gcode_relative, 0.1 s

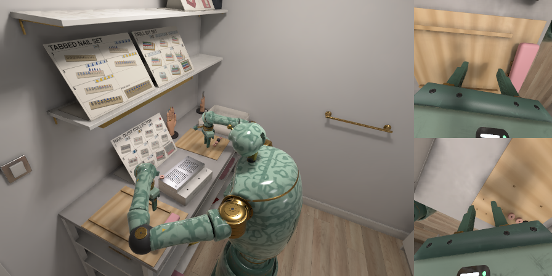R 498 -399 102, 0 0 -100, 73 -69 0, 36. L 517 211 106, 1 0 -100, -99 13 -1, 64. Base. Camera 12 754 971, 33 -77 -55, -90 -43 7

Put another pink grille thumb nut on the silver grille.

T1 G91 G1 X-1.9 Y-23.8 Z-5.1 A0.3 B0.2 C0.4 S35.9
